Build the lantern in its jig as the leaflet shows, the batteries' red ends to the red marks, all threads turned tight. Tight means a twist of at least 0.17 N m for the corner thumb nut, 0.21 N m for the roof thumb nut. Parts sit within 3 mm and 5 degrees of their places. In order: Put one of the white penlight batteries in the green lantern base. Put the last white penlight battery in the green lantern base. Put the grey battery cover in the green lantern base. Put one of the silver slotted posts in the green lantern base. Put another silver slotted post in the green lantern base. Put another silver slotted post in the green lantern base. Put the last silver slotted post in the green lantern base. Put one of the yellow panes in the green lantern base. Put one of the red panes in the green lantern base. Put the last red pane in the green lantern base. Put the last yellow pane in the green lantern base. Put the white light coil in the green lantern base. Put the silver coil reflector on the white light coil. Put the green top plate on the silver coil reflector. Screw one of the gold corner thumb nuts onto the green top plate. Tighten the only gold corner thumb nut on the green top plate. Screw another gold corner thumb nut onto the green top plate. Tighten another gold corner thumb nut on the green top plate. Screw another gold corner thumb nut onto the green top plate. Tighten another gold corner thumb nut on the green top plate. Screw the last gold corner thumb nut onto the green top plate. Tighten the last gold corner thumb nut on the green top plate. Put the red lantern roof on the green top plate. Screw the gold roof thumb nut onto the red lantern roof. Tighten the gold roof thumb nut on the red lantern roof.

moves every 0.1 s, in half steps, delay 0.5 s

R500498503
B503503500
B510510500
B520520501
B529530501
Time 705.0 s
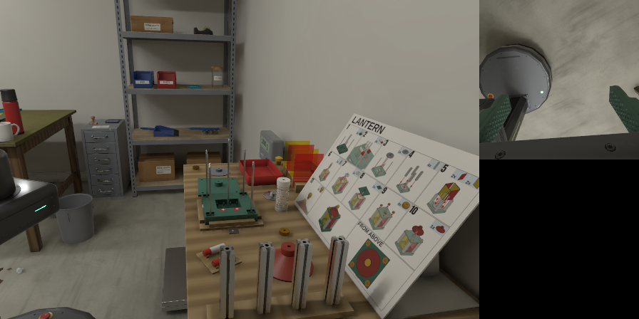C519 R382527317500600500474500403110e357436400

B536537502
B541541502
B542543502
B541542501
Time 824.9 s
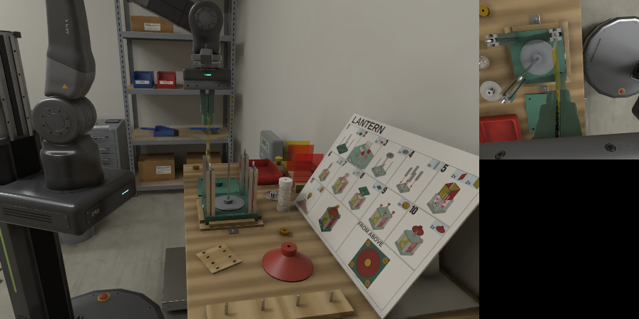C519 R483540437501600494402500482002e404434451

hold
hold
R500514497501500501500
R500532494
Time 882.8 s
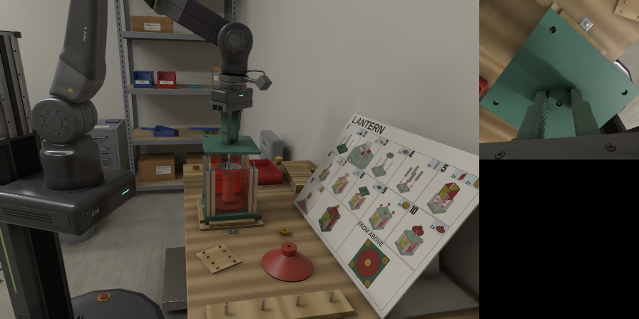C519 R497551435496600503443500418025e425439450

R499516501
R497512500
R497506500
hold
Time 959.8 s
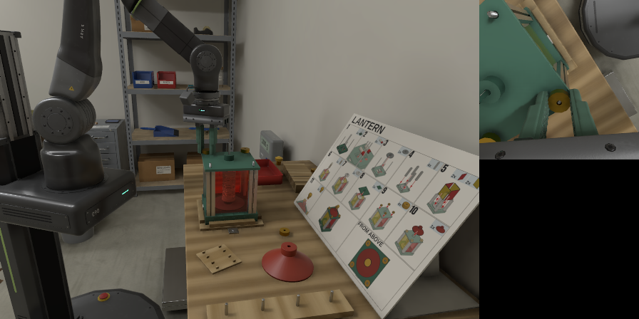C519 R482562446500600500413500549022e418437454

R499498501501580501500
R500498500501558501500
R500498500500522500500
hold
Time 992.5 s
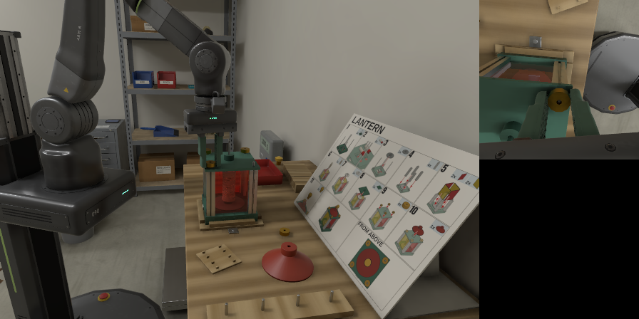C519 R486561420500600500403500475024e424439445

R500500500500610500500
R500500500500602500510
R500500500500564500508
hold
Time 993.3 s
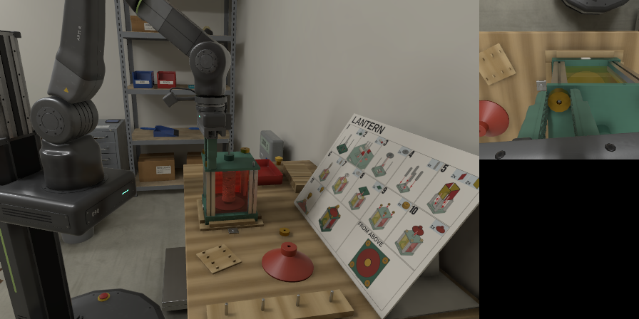C519 R486561420500600500483500598024e424439445

hold
R497498500500452500500
R497498500500406500500
R497500500500392500500
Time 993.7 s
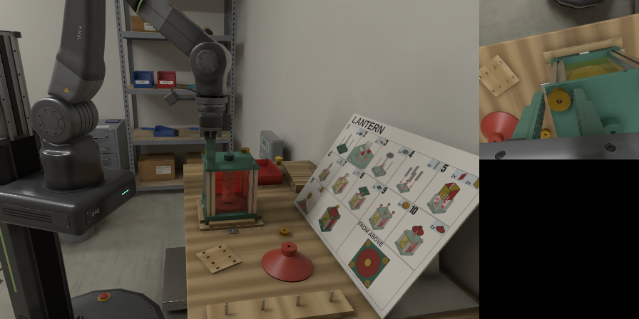C519 R487562420500600500493500600032e425439445

R499500501500392500500
R499498501501390499500
R499498499501390499500
R499500499500392500500
R499500501500392500500
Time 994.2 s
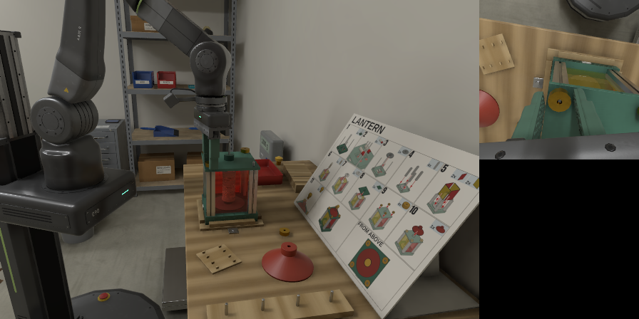C519 R486561420500600500450500587032e424439445

R499498501500392500500
R497498500500390500500
R499500499500390500500
R500500500500392500500
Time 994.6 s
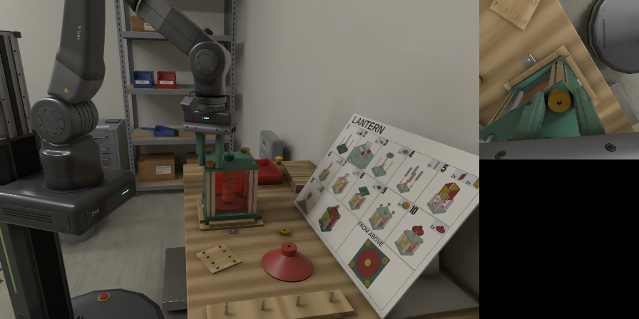C519 R486561420500600500402500521032e424439445

R499500501500392500500
R499498501500390500500
R497498500500390500500
R497498500500392500500
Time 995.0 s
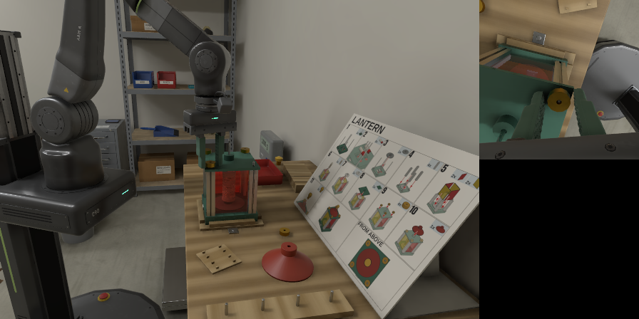C519 R486561420500600500419500442032e424439445

R499500499500392500500
R500500500500390500500
R499500501500390500500
R499498501500392500500
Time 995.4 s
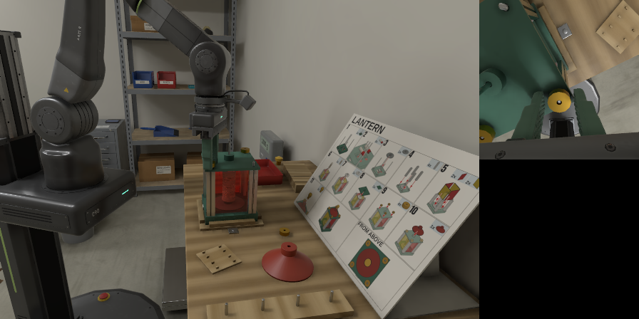C519 R486561420500600500498500400032e424439445

R497498500500392500500
R497500500500392500500
R500500500500392500500
R500498500501390499468
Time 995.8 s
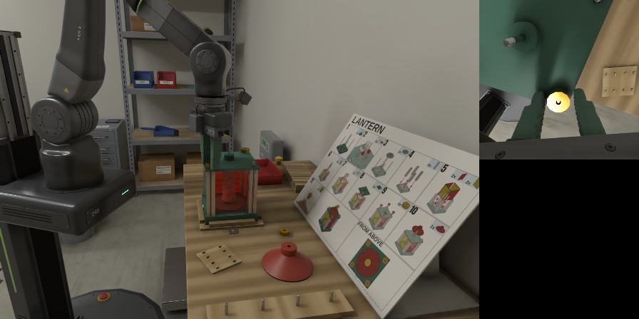C519 R486562420500600500573500431032e425439445

R497498500501390499500
R497500500500398500500
R499500501500434500500
R499500501500480500500
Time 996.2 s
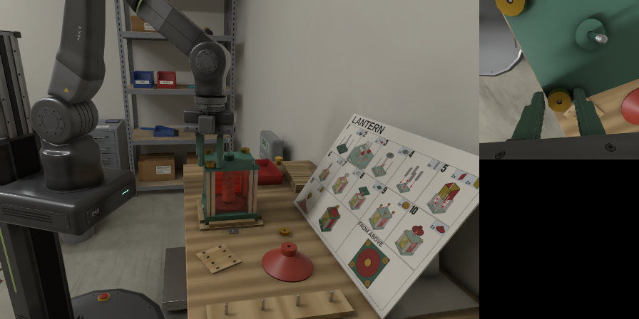C519 R486562420499600500600501507032e425439445

R499500501500538500500
R499500501500586500500
R499500501500606500500
R499500501500610500500
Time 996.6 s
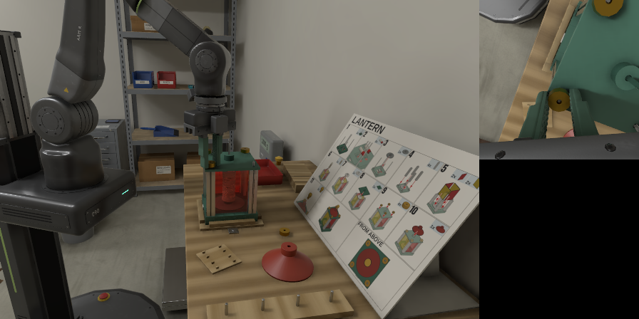C519 R486561420500600500574500567022e424439445

R499500501500610500500
R499500501500610500500
R500500500500610500500
R500500500500610500500
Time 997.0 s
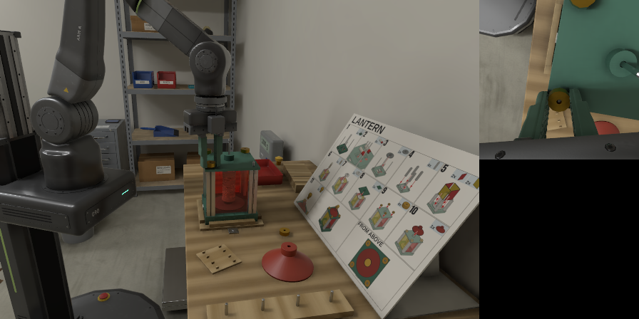C519 R486561420500600500594500535022e424439445

R500500500500610500500
R500500500500610500500
R500500500500610500500
R500500500500610500500
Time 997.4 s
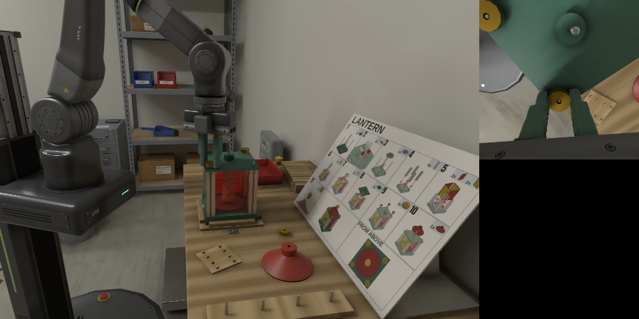C519 R486561420500600500589500454022e424439445

R500500500500610500500
R500500500500610500500
R500500500500608500500
R500500500500608500500
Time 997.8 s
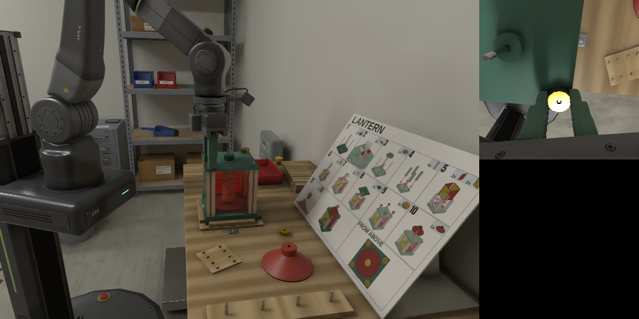C519 R486562420500600500514500401022e424439445

R500500500500610500500
R500500500500610500500
R499500499500610500500
R499500499500610500500
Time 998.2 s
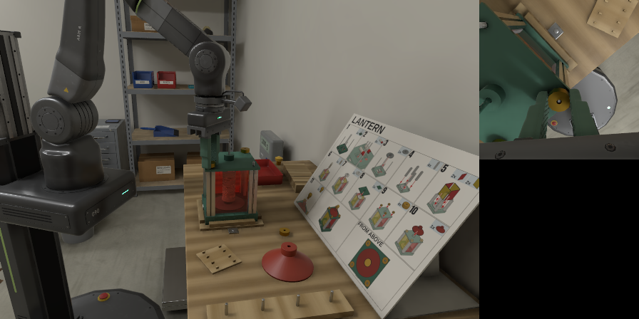C519 R486562420500600500445500417022e424439446

R499500499500610500500
R499500499500610500500
R499500499500610500500
R499500499500610500500
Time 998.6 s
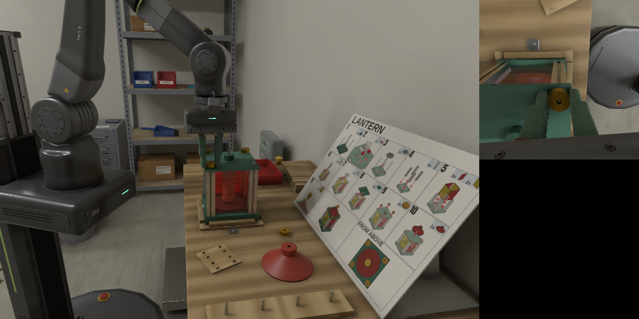C519 R486562421500600500401500485022e424439446

R499500499500610500500
R499500499499602499510
R497500500499564499500
R497500500500522500500
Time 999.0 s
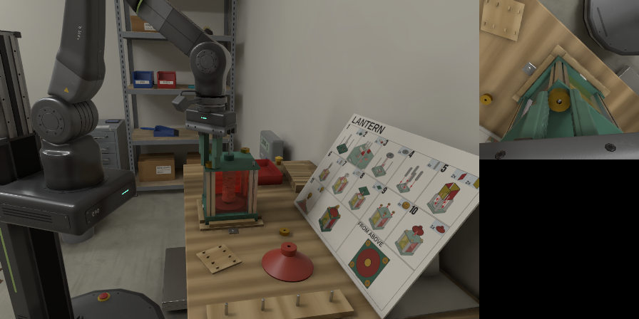C519 R486562420500600500423500563022e425439445

R497500500500504500500
hold
hold
hold
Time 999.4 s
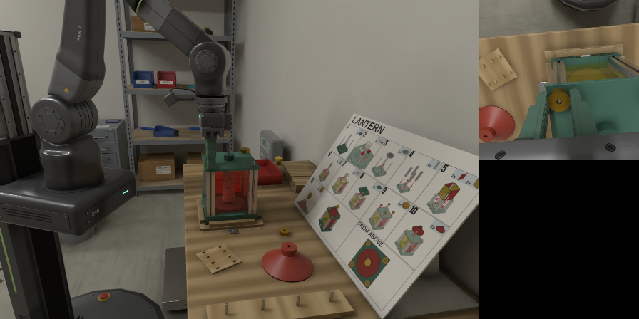C519 R486562420500600500488500599022e424439445

hold
R500498500
hold
hold
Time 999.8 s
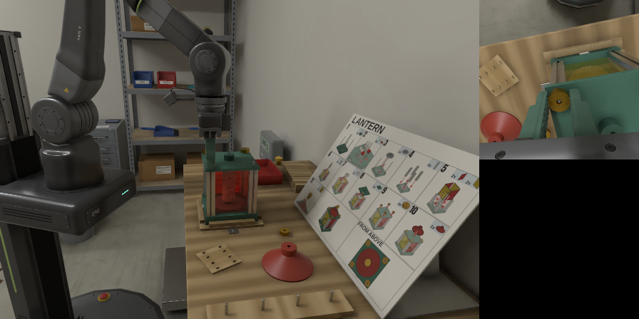C519 R486562420500600500493500600029e424439445

hold
R499500501500454500500
R499500501500406500500
R497500500500390500500
R499498499500392500500
R500498500500392500500
R499498501500390500500
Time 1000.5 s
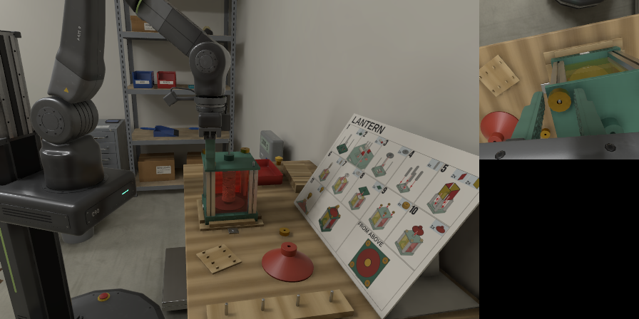C519 R486562420500600500488500599032e424439445

R497500500500390500500
R497500500500392500500
R500500500500392500500
R500498500500390500500
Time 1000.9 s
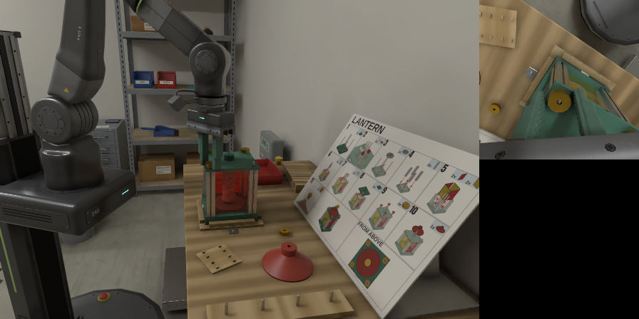C519 R486562420500600500419500559032e424439445

R499498501500390500500
R497498500500392500500
R497500500500392500500
R499500499500392500500
